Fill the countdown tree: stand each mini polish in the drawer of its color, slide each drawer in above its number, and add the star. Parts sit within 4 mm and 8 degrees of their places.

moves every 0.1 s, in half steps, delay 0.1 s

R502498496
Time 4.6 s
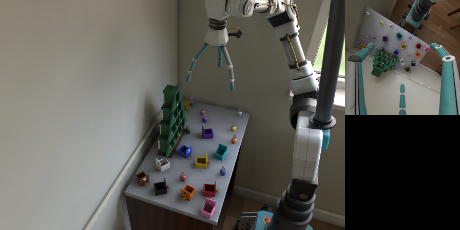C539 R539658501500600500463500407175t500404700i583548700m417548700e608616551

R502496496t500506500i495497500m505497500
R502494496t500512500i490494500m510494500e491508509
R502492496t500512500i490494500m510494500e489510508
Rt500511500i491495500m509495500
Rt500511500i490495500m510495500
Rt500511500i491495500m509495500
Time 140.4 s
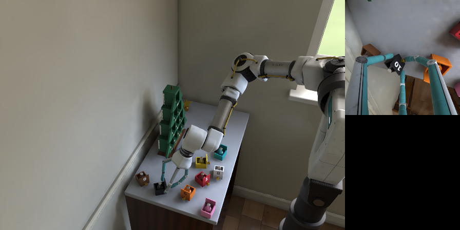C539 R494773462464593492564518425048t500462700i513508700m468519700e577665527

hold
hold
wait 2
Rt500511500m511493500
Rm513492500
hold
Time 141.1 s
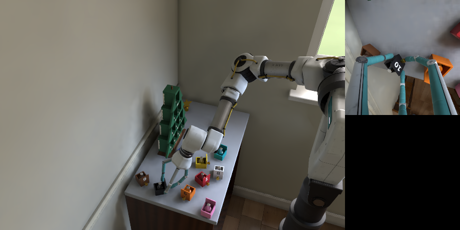C539 R494773462464593492564518425039t500468700i513508700m473516700e577665527

Rt500507499m512492498
Rt500511498m517488496
Rt500515498m518487495
Rt500518497i499500499m517484494
Rt500520496m516482494
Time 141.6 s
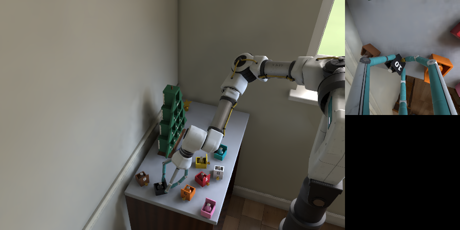C539 R494773462463593492564518425036t500471700i514508700m477517701e577665527

Rt500521494i498498498m514479494
hold
hold
hold
R502480496
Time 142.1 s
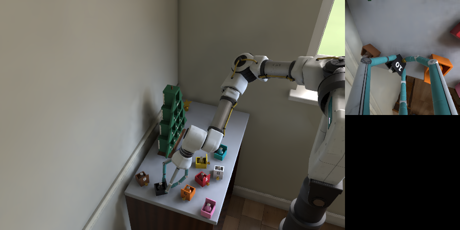C539 R494773462464593492564518425036t500473700i514508699m476517701e577665527

R501456498
R502424501499502502500
R507404508497502501500
R517394527497508501500e526434544
R531396548498514499500
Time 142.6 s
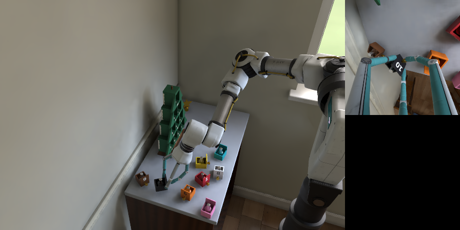C539 R495759463463592491563518424036t500473700i514508699m476518701e579657532

R544404569498520499500
R554410586498522499500
R557416592500524500500
R558418595501526498500
R558420595501528498500
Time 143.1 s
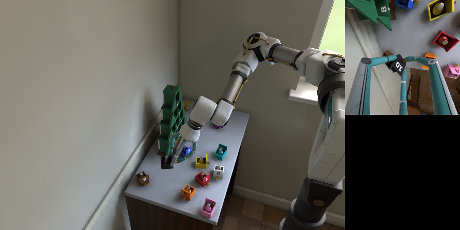C539 R504743479462592495552517416036t500473700i514508699m476518701e595646544

R557418597501528498500
R557418597500528500500e600448538
R557420597501526498500e606452535
R558420595500526500500e604456527
R558420595501526498500e608464522
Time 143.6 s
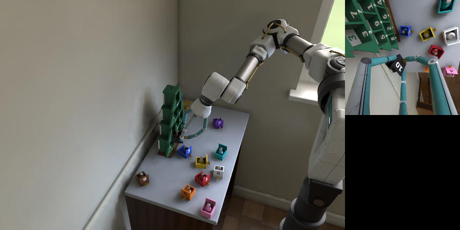C539 R515727500462593503534517408036t500473700i514508699m476518701e615636552

R555418596501528498500
R552420594501528498500
R535426591500524500500
R515438581500520500500
R486456563
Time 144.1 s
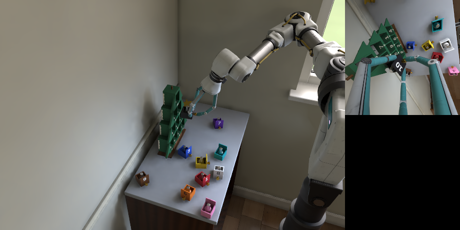C539 R525711520463593509517517403036t500473700i514508699m476518701e633631554

R471476541501508498500
R471488521
R482494508503502499500
hold
hold
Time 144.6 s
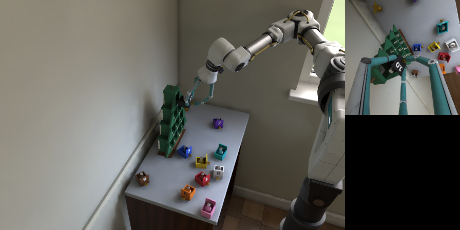C539 R521707528465593512512517402036t500473700i514508699m476518701e631630554

hold
hold
R496496500
R487494502500502500500
R478494506
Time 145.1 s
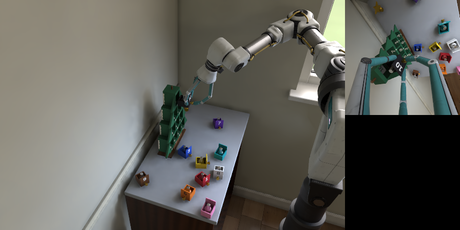C539 R520707528465593512512517402036t500473700i514508699m476518701e630630554

R473496508
R469498511
R469498511500500500500e477492497
R467500510
R471500507
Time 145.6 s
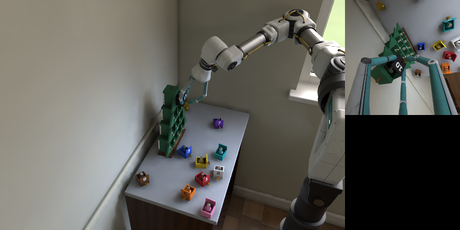C539 R513707531465593512512517402036t500473700i514508699m476518701e625629553

R481500506
hold
R498498499
hold
hold
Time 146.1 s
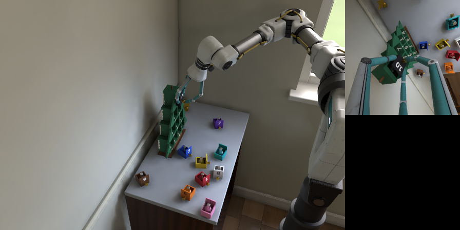C539 R511708532465593512512517402036t500473700i514508699m476518701e623629553

Rt500485500i499499502m490506500
Rm485508500
Rt500484500i498499502m485509500
Rt500494500i499500500m495504500
R499496497500500500500t500497500i500500499m502498500
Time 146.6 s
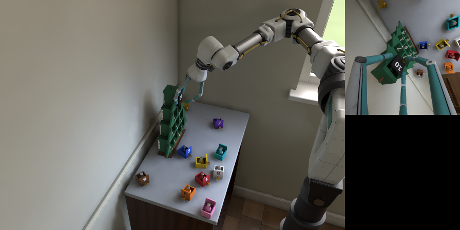C539 R512708532465593512512517402054t500459699i512507701m463526701e623629553

Rt500501501m509493500
Rt500504501m510493500
Rt500507501m504498500
Rt500507500m499501500
Rt500502499
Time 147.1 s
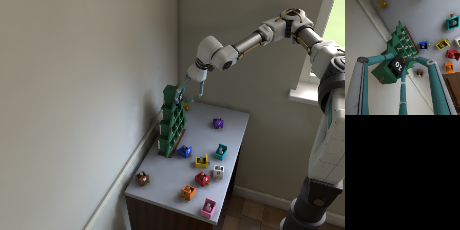C539 R511707532465593512512517402043t500467700i513507700m471520701e623628553

Rt500497499
hold
Rt500497500
Rm499500499
R510498494
R523500487m499500500
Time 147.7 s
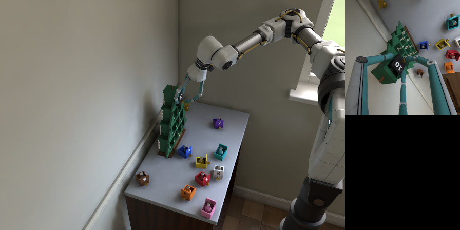C539 R512707532465593512512517402047t500462699i513507700m470521700e623629553

R531504476m499499500
R533510461m498499499
R526514448m499499499
R514516444
R502512454
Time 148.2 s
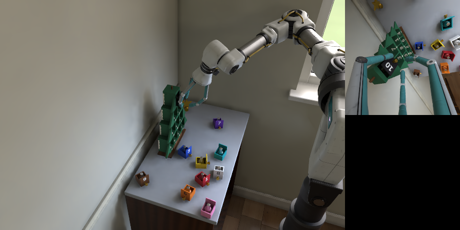C539 R517710525465593512512517402047t500462699i513507700m468520700e625630553

R490508472m499499500
R483502489
R480500498
R481498501
R481498501
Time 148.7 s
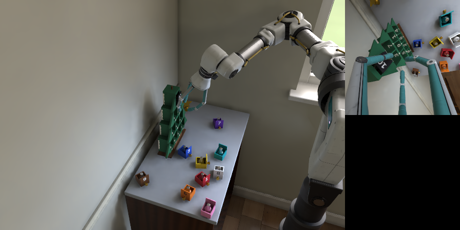C539 R513711522465593512512517402047t500462699i513507700m467519700e620631553

R486496501
hold
hold
R499498497
hold
hold
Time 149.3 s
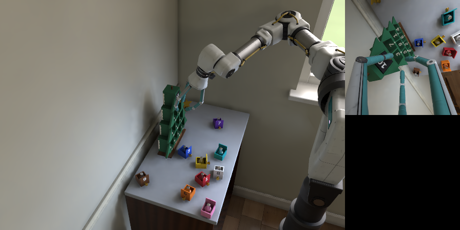C539 R512711522465593512512517402047t500462699i513507700m467519700e619630553

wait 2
R516496483500502500500
R523498467500504500500
R506518442501512498500e467504494
R476544423499520497500e418512483
R446566410499524497500
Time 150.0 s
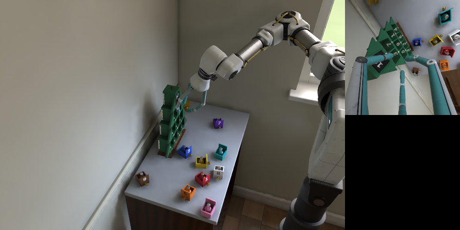C539 R514713517466593513508517402047t500462699i513507700m467519700e614631552

R430576403499526497500
R428578402501528498500
R427578399501528498500
R426580401502528501500
R426580401502528501500e381552418
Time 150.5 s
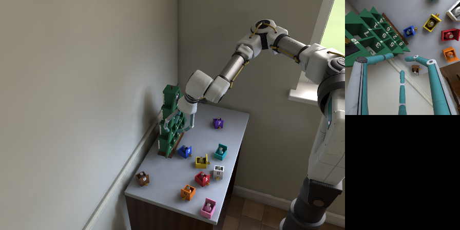C539 R500729499471594519490517402047t500462699i513507700m467519700e586640540

R426580401502528501500
R426580401502528501500
R426580401502528501500
R425580403503528504500
R429578405503528504500
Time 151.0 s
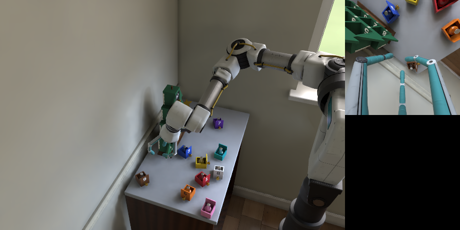C539 R484746480476594526470518406047t500462699i513507700m467519700e563652519

R431574408503526504500
R444560422503522504500e446546389
R457544440503516504500
R476524464
R489512483
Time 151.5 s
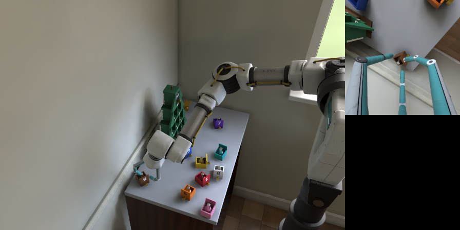C539 R471759464479593531455519413047t500462699i513507700m467519700e552661498

hold
hold
hold
R501516498
R500536500
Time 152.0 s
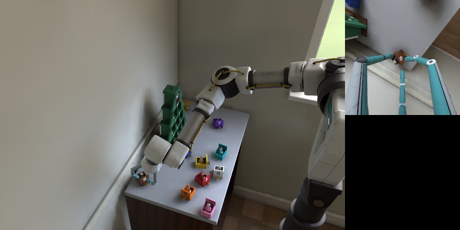C539 R471761463479593531454519413047t500462699i513507700m467519700e552662497

R498554504
R493560508
R493552508
R493538508
R497522505
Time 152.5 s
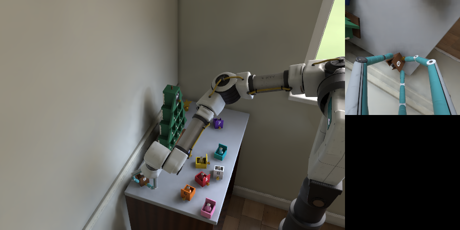C539 R470771465479593531454519413047t500462699i513507700m467519700e553668493

hold
hold
hold
hold
Rt500511500m514493500
hold
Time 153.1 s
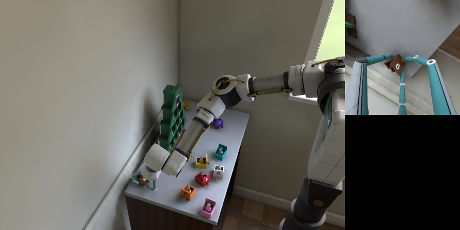C539 R469773466479593531454519413047t500463699i513507700m468518700e553669493

hold
Rt500508499m511492498
Rt500512499m515488497
Rt500515498m517485495
Rt500518497i500500499m516483494
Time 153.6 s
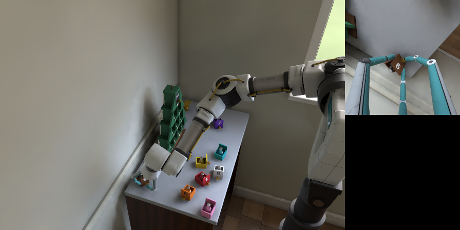C539 R469773466479593531454519413036t500470701i513508700m477516701e553669493

Rt500521495m515480494
Rt500522494i499500498m514478494
hold
hold
R501500498
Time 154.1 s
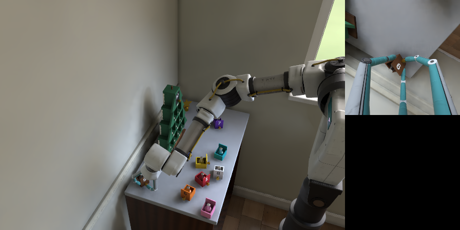C539 R469773466479593531454519413036t500472700i513508698m476517701e553669493

hold
hold
R501480498
R503458499
R505428503499500502500e499458536
R516408509498498504500e505446555
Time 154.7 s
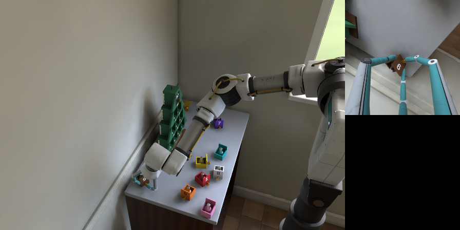C539 R470769466479593531454519413036t500473700i513508698m475518702e553666495

R542410523498492504500
R571424541499486502500
R598448555500482500500
R612464563498478499500
R618474568501476498500e589470616
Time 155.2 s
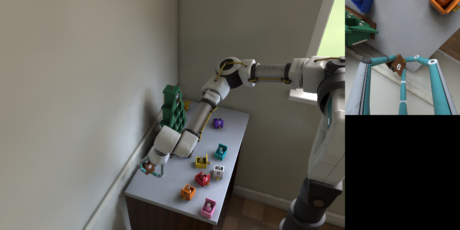C539 R481755472474592528461517409036t500474700i513508698m475518702e563657516

R619478571501476498500e597468611
R616480576501474498500e605468604
R611480580499474497500e617470599
R606480587499472497500e627468593
R599478594500472500500e637462587
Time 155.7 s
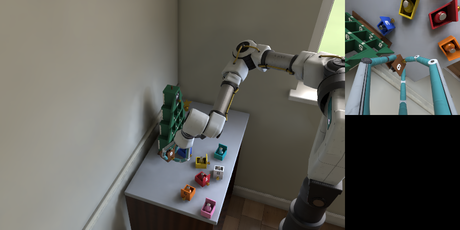C539 R504751488470593523478517404036t500474700i513508698m475518702e585651538

R590476603500472500500
R584476609500470500500
R575476613501470498500
R567476616500470500500
R545478611500472500500
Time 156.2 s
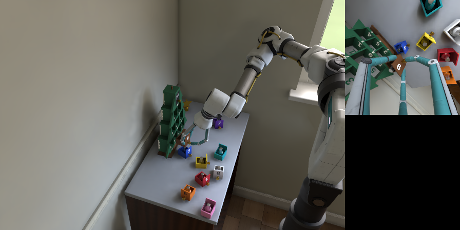C539 R523746512466593515501517401036t500474700i513508698m475518702e615643551

R520482602500476500500
R491486575e539474507
R472490548
R472492523503496499500
hold
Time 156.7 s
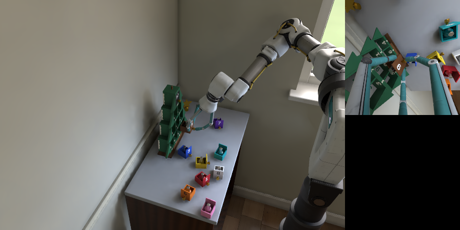C539 R522744527464593511512516402036t500474700i513508698m475518702e623638553

R495496502502500501500
hold
hold
hold
R497498501501498503500
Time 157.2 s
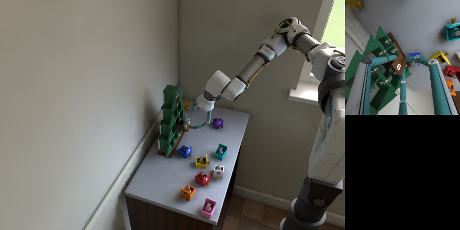C539 R521744528464593512512517402036t500474700i513508698m475518702e623638553

R491498504503494506500
R482498508
R475498509
R467498510
R466500509
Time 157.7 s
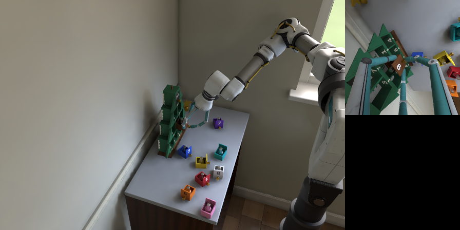C539 R517744530461592512514519403036t500474700i513508698m475518702e621639553

R467500510
R473500508
R479500505
hold
hold
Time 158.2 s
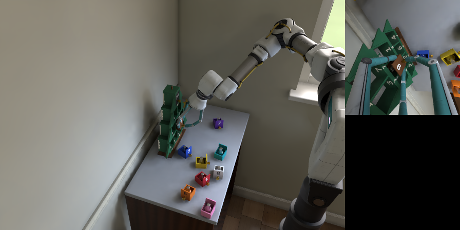C539 R511744532461591512514519403036t500474700i513508698m475518702e617639552

hold
hold
Rt500485500i500499503m493504500
Ri499498503m490506500
Rt500485500i500499502m487508500
Ri500500499m495504500
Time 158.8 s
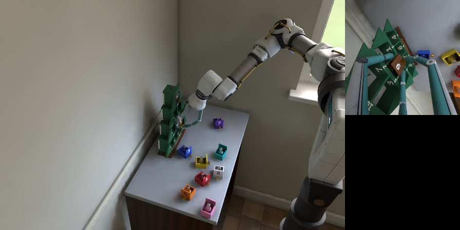C539 R511744532461591512514519403054t500458700i513507701m464524702e617639552

Rt500501500m504498500
Rt500505500m507496500
Rm504496499
Rm500498498
hold
Rm498500499
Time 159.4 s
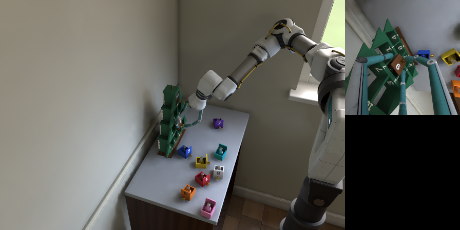C539 R511744532461591512514519403048t500462700i514507700m468519700e617639552

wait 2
R517498489
R531502476
R538510459
R531516446
R513516446
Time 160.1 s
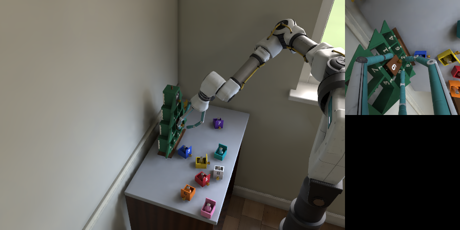C539 R516746528461591512514519403048t500462700i514507700m467519700e619641552

R495514454
R482506474
R479502489
R478498499
R480498503e481490497
